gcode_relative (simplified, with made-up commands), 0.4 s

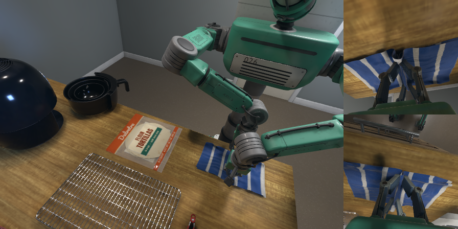R 422 -1 17, 19 0 -98, -1 100 0, 5. L 517 0 17, -19 0 -98, 1 -100 0, 4. Base. Camera 931 -100 634, -67 -27 -69, -43 90 6

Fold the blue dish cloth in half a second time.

T1 G91 G1 X-0.4 Y21.6 Z63.5 A0.0 B0.0 C0.0 S0.0
T2 G91 G1 X0.0 Y21.6 Z63.8 A0.0 B0.0 C0.0 S0.0
